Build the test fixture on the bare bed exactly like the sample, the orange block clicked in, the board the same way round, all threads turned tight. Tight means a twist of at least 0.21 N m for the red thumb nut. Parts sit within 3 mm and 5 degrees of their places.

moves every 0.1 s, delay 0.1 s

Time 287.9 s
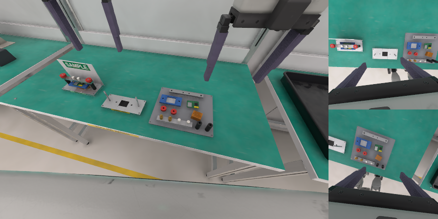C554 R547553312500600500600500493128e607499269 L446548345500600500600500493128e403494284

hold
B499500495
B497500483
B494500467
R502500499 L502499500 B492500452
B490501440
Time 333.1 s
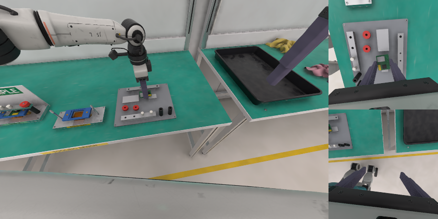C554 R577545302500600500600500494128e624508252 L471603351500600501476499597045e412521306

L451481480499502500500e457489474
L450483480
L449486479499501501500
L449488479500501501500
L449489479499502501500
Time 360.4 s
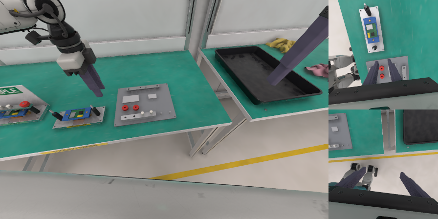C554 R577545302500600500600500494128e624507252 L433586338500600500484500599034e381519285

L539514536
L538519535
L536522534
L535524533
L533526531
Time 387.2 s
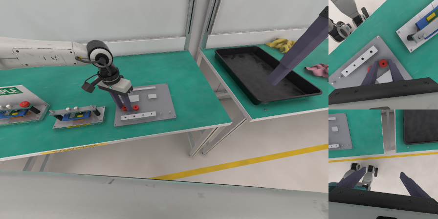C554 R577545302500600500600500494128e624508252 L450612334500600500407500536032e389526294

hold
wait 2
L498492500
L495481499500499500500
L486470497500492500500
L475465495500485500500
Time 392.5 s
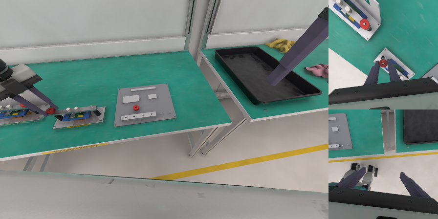C554 R577546302500600500600500494128e624508252 L380597320501600500560499580029e360536247

L500500501500553500500e501498502
L500500501500553500500
L500500501500549500510
L500500501500529500500
L501500500500505500500
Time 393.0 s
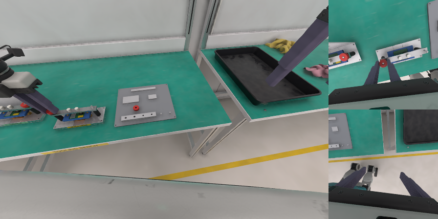C554 R577546302500600500600500494128e624508252 L380597319501600500600499496029e360536247

L501500500500477500500
L500500500500456500500
L499500500500446500500
L500500500500445500500
L500500500500445500500
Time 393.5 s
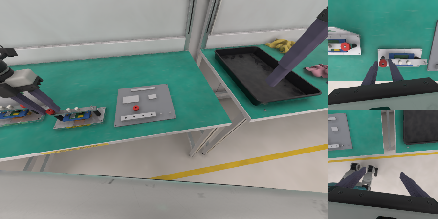C554 R577546302500600500600500494128e624508252 L380597319501600500591499541039e360536247

L500500500500444500500
L500500500500444500500
L500500500500445500500
L500500500500445500500
L500500500500445500500
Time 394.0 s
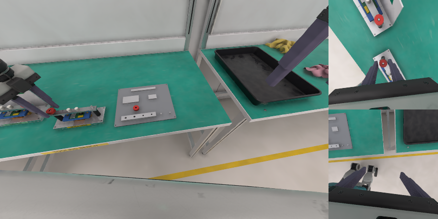C554 R577546302500600500600500494128e624508252 L380597319500600500511500599039e360536247

L500500500500445500500
L500500500500445500500
L500500500500445500500
L500500500500444500500
L500500500500444500500e500501500
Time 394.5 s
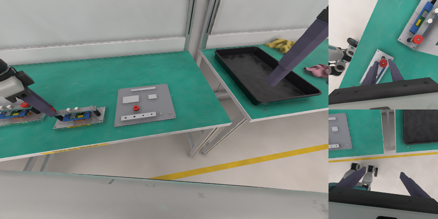C554 R577546302500600500600500494128e624508252 L380597319500600500420500561039e360536247

L500500500500445500500e500501500
L500500500500445500500e500500500
L500500500500445500500e500499500
L500500500500445500500e500500500
L500501500500445501500e501500500
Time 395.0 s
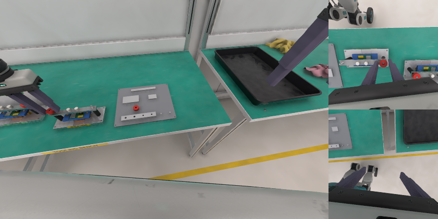C554 R577546302500600500600500494128e624508252 L380597319500600500408500462039e360536247

L500500500500444501500e501500501
L500500500500444500500e501500501
L500500500500445500500e500500500
L500500500500445500500e501500500
L500500500500445500500e501500500
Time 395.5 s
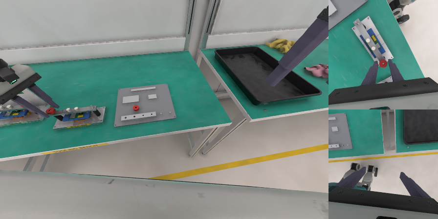C554 R577546302500600500600500494128e624508252 L380597319500600500486500401039e360536247

L500500500500445500500e501500500
L500500500500445500500e501499500
L500500500500448500461e501499500
L500500500500466500500e501500500
L500500500500486500500e501500500
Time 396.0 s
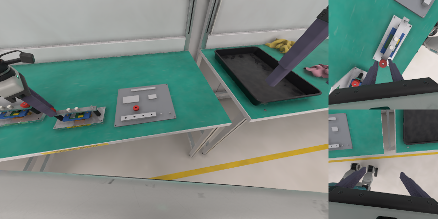C554 R577546302500600500600500494128e624508252 L380597319500600500577500436039e360536247

Le501500500
Le501500501
Le501500500
Le501500500
Le501500500
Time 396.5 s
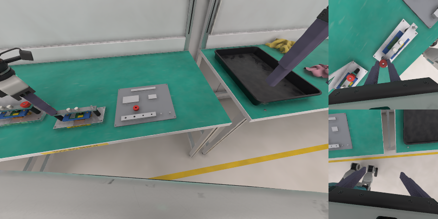C554 R577546302500600500600500494128e624508252 L380597319500600500584500446028e360536247

Le501500500
Le501499500
hold
hold
L500500499500522500500
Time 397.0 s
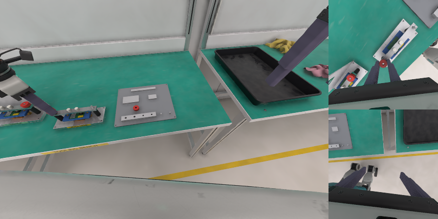C554 R577546302500600500600500494128e624508252 L380597319500600500584500446028e360536247

L500500499500543500500
L500500500500551500500
L500500500500552500500
L500500500500552500500
L500500500500552500500
